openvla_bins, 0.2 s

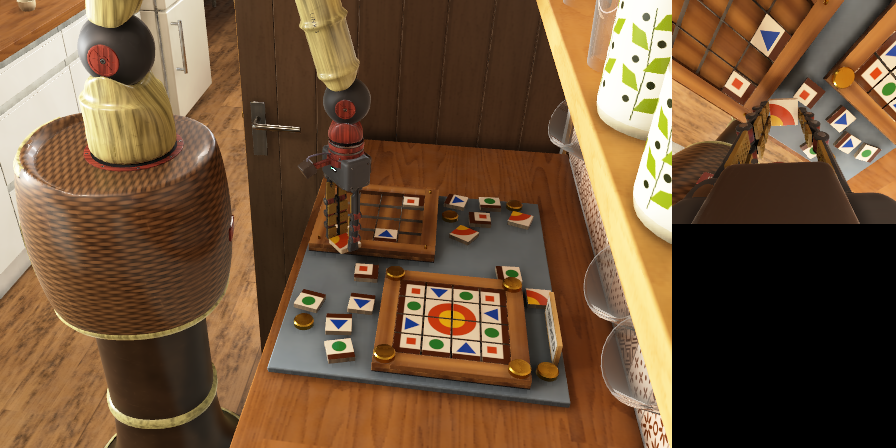R 17 19 1336, -1 84 55, 53 47 -71, 45. Base. Camera 843, 0 -83 -55

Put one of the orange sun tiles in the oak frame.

142 116 147 128 105 113 71 128 128 128
